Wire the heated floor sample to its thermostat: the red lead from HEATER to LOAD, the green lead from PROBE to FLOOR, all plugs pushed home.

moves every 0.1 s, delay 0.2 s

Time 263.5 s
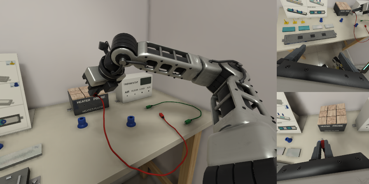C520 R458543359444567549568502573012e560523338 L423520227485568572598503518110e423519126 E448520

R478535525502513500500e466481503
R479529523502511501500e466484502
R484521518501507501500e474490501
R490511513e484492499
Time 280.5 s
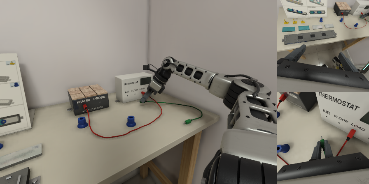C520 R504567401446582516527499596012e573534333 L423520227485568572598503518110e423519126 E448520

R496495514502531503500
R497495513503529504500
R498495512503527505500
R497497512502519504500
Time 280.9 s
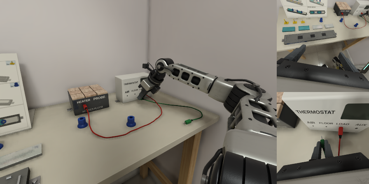C520 R501565406456580541567499574012e574537333 L423520227485568572598503518110e423519126 E448520

R495500512501510502500
R496502508501505501500
hold
hold
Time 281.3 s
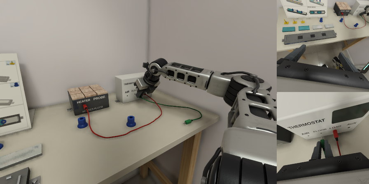C520 R500564412464577553583500556012e572531333 L423520227485568572598503518110e423519126 E448520

hold
hold
R498499501
R497499503499499499500
R496500504
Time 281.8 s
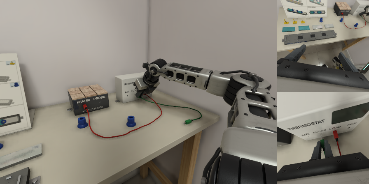C520 R500564412464576554583500555012e572531333 L423520227485568572598503518110e423519126 E448520

R496500504500500500500
R497500504
R497499505
R496500506
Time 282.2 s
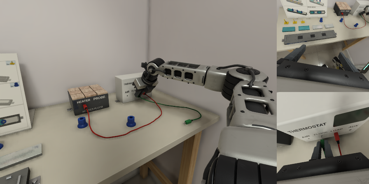C520 R498564413464577553583500556012e570526334 L423520227485568572598503518110e423519126 E448520

R496500506
R496500506
R495500506
R494500507
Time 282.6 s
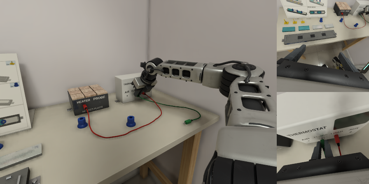C520 R497564415465577553583500555012e567524335 L423520227485568572598503518110e423519126 E448520

R494500508
R495500506
R497500504
R498500502
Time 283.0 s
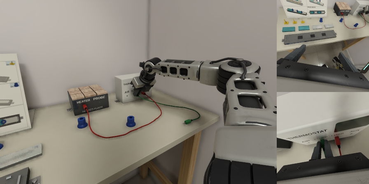C520 R496564416465578552583500555012e565522336 L423520227485568572598503518110e423519126 E448520

R499500501
R500500499
R500500498
hold
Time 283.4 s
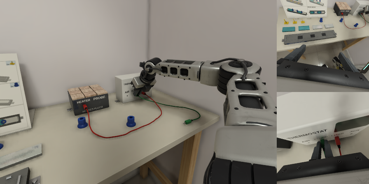C520 R496564416465577553583500555012e566522335 L423520227485568572598503518110e423519126 E448520

hold
R500499500500500500500
hold
hold
hold
